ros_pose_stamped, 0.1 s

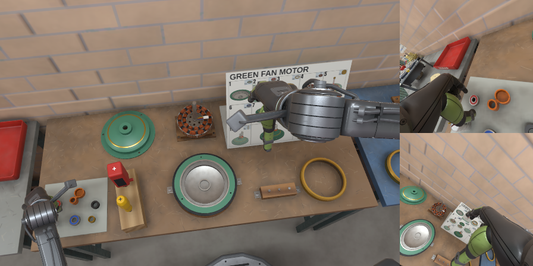R 426 6 1260, 0 0 -100, 100 0 0, 96, tips 15 -12 123, 24 105 124, 6 106 125, -10 40 67, -21 39 59. L 438 620 832, 1 1 -100, -71 -70 -1, 27, tips 15 -18 124, 15 -76 125, 6 -44 74, -10 -40 66, -21 -39 60. Base. Camera 139 171 1799, 45 -6 -89, -13 -99 0
right_pose: {position: {x: 0.4265, y: 0.0060, z: 1.2605}, orientation: {x: 0.707, y: 0.707, z: -0.001, w: 0.000}}
right_gripper: {position: 0.0960}
right_thumb: {thumb_x: 0.0150, thumb_y: -0.0123, thumb_z: 0.1230}
right_index: {index_x: 0.0237, index_y: 0.1054, index_z: 0.1243}
right_middle: {middle_x: 0.0061, middle_y: 0.1063, middle_z: 0.1253}
right_ring: {ring_x: -0.0101, ring_y: 0.0398, ring_z: 0.0669}
right_little: {little_x: -0.0211, little_y: 0.0387, little_z: 0.0594}
left_pose: {position: {x: 0.4381, y: 0.6201, z: 0.8323}, orientation: {x: -0.923, y: 0.385, z: -0.004, w: 0.005}}
left_gripper: {position: 0.0271}
left_thumb: {thumb_x: 0.0147, thumb_y: -0.0179, thumb_z: 0.1240}
left_index: {index_x: 0.0150, index_y: -0.0761, index_z: 0.1255}
left_middle: {middle_x: 0.0060, middle_y: -0.0438, middle_z: 0.0742}
left_ring: {ring_x: -0.0101, ring_y: -0.0403, ring_z: 0.0660}
left_little: {little_x: -0.0214, little_y: -0.0390, little_z: 0.0598}
base: {forward: 0.0000, left: 0.0000, turn_left: 0.000}

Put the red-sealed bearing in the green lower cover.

right_pose: {position: {x: 0.4265, y: 0.0061, z: 1.2605}, orientation: {x: 0.707, y: 0.707, z: -0.001, w: 0.000}}
right_thumb: {thumb_x: 0.0149, thumb_y: -0.0120, thumb_z: 0.1231}
right_index: {index_x: 0.0231, index_y: 0.1056, index_z: 0.1243}
right_middle: {middle_x: 0.0059, middle_y: 0.1063, middle_z: 0.1253}
right_ring: {ring_x: -0.0102, ring_y: 0.0395, ring_z: 0.0673}
right_little: {little_x: -0.0216, little_y: 0.0385, little_z: 0.0600}
left_pose: {position: {x: 0.4438, y: 0.6228, z: 0.8186}, orientation: {x: -0.923, y: 0.385, z: -0.004, w: 0.005}}
left_gripper: {position: 0.0268}
left_thumb: {thumb_x: 0.0144, thumb_y: -0.0181, thumb_z: 0.1243}
left_index: {index_x: 0.0149, index_y: -0.0761, index_z: 0.1250}
left_middle: {middle_x: 0.0060, middle_y: -0.0438, middle_z: 0.0747}
left_ring: {ring_x: -0.0102, ring_y: -0.0404, ring_z: 0.0656}
left_little: {little_x: -0.0211, little_y: -0.0398, little_z: 0.0594}
